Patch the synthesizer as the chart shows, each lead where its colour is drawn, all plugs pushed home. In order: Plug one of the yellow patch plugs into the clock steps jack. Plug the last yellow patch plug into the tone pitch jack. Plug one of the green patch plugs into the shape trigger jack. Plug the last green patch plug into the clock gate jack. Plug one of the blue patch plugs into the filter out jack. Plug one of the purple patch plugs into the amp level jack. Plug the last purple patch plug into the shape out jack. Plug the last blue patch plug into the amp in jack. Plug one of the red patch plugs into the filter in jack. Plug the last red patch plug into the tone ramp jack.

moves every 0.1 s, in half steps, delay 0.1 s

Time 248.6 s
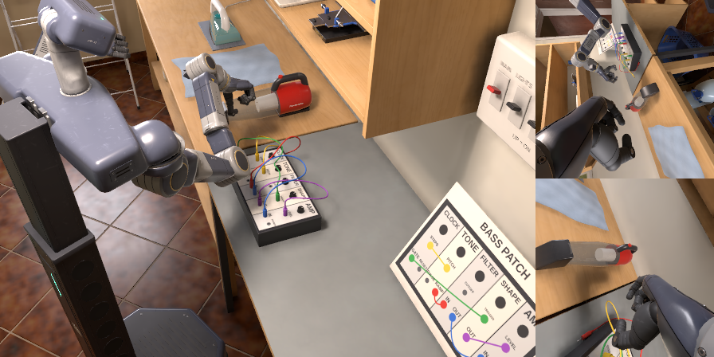C543 R470757610523597487559497581024t516519606i517574608m506543574r490540566l479540559e465747531 L371737670560557556431501572008t518470607i518436608m507457574r490460566l479461560e307735595

hold
hold
R501496497
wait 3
R502518495t499494503i499507503
R504540494t499489511i499515515
R507558492t499484517i499518517
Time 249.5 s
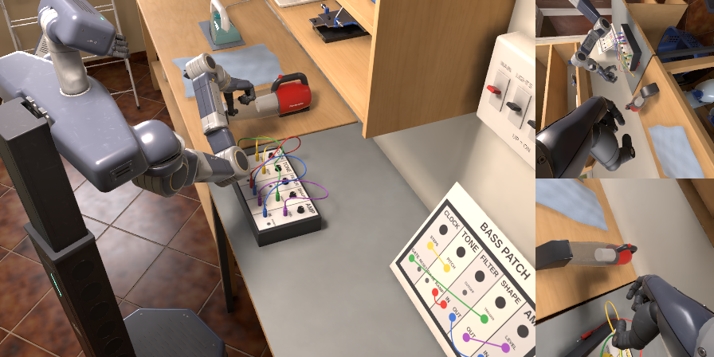C543 R471758610523597487558497581025t516519607i516575609m506543574r490540566l479540559e465747530 L371737670560557556431501572008t518470607i518436608m507457574r490460566l479461560e307735595

R509570491t500488514
R510580488t500492508
R512584487t501497502
R511578486t500498501
R510570484
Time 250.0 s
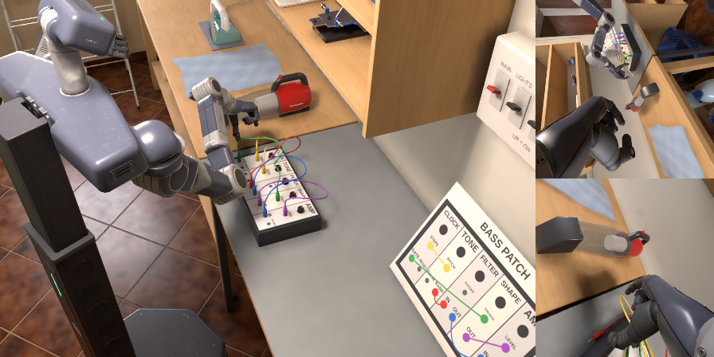C543 R473778608523597487559497581051t516502625i515593626m506543574r490540566l479540559e463756522 L371737670560557556431501572008t518470607i518436608m507457574r490460566l479461560e307735595

R512556483t499499500
R510544484
R509534487
R507524487
R503510492
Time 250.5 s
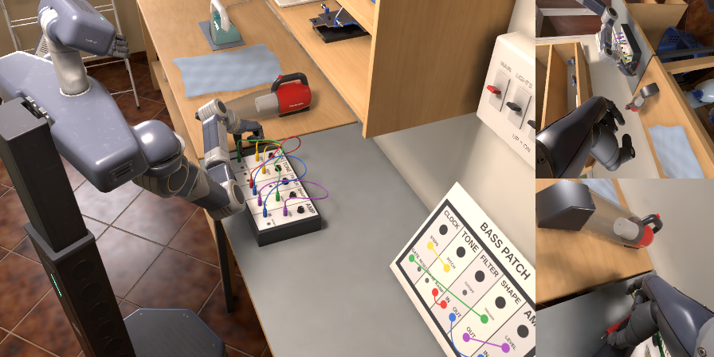C543 R476793605523597487559497581052t515501625i515593626m506543574r490540566l479540559e462762514 L371737670560557556431501572008t518470607i518436608m507457574r490460566l479461560e307735595

R500502496
hold
hold
R501504497
R502508495
R502512495e504498496
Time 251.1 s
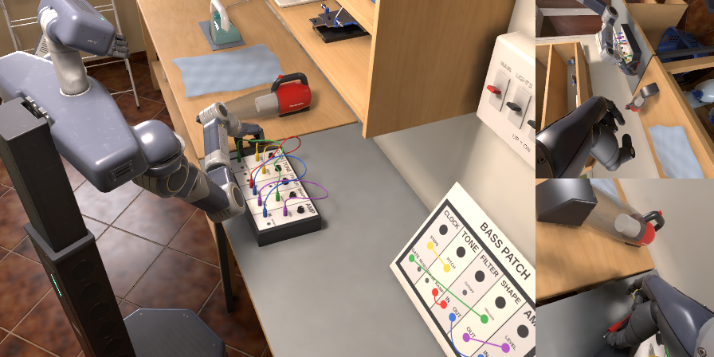C543 R476794604523597487559497581052t515501625i515593626m506543574r490540566l479540559e461763513 L371737670560557556431501572008t518470607i518436608m507457574r490460566l479461560e307735595

R502510495
R501508497
R501508497
R500504500t499500499
R498502501t499500499
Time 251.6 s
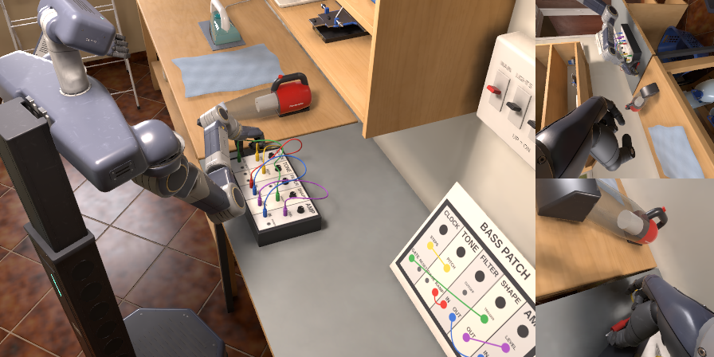C543 R477797604523597487559497581052t516501625i515593626m506543574r490540566l479540559e462763512 L371737670560557556431501572008t518470607i518436608m507457574r490460566l479461560e307735595

R496500506
R496500511
R496498511
R498498510t500500501
R498498505
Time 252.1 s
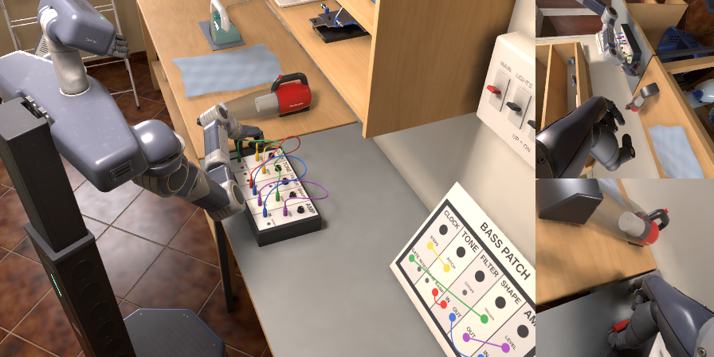C543 R476798606523597487559497581052t515501624i515593626m506543574r490540566l479540559e461762514 L371737670560557556431501572008t518470607i518436608m507457574r490460566l479461560e307735595

hold
hold
hold
hold
R501500497
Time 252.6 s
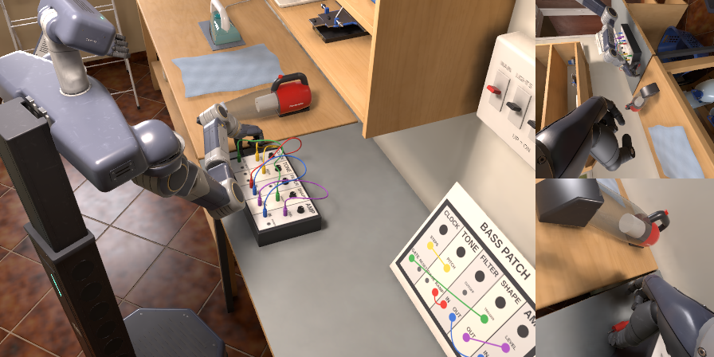C543 R476798608523597487559497581052t515501625i515593626m506543574r490540566l479540559e461762515 L371737670560557556431501572008t518470607i518436608m507457574r490460566l479461560e307735595

hold
hold
R506498490
R513498485
R519498488
